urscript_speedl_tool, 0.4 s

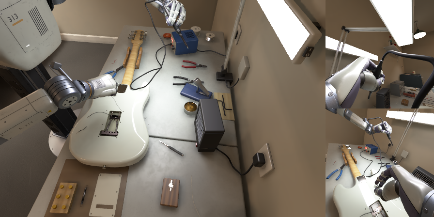R -217 529 499, -7 91 42, 81 -20 56, 8, tips 15 33 124, 24 57 126, 6 57 125, -10 42 56, -22 42 51. L 31 390 755, -14 29 -95, -49 81 32, 0, tips 16 -41 122, 22 -49 125, 7 -45 123, -13 -57 120, -28 -47 108. Base. Camera 716, 0 79 61, 100 0 0

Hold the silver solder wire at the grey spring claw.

speedl(in_tool([0.047, -0.166, 0.018, -0.08, 0.50, -0.79]), a=5) # right
rq_move(255) # right
set_thumb([0.000, 0.000, 0.000]) # right
set_index([0.000, 0.000, 0.000]) # right
set_middle([0.000, 0.000, 0.000]) # right
set_ring([0.000, 0.000, 0.000]) # right
set_little([0.000, 0.000, 0.000]) # right
speedl(in_tool([0.064, -0.049, 0.215, -0.30, 0.22, -0.27]), a=5) # left
rq_move(255) # left
set_thumb([0.000, 0.000, 0.000]) # left
set_index([0.000, 0.000, 0.000]) # left
set_middle([0.000, 0.000, 0.000]) # left
set_ring([0.000, 0.000, 0.000]) # left
set_little([0.000, 0.000, 0.000]) # left
set_base([0.000, 0.000, 0.000])
